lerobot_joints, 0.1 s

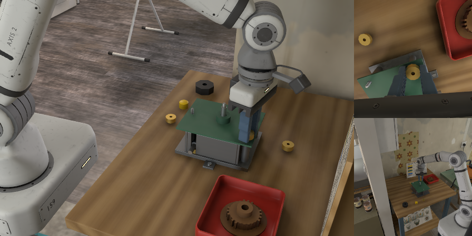R joints -13 22 97 0 62 -149, 573 114 945, -1 0 -100, -31 -95 1, 23. Torso joints 385. Base. Camera 641 -534 1412, -27 78 -56, 95 33 0
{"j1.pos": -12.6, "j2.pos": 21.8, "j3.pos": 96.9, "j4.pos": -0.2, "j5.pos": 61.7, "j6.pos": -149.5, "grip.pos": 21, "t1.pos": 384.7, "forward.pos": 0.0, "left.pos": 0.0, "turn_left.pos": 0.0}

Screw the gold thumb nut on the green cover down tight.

{"j1.pos": -12.6, "j2.pos": 21.7, "j3.pos": 96.9, "j4.pos": -0.1, "j5.pos": 61.7, "j6.pos": -139.6, "grip.pos": 0, "t1.pos": 384.6, "forward.pos": 0.1, "left.pos": 0.0, "turn_left.pos": 0.0}
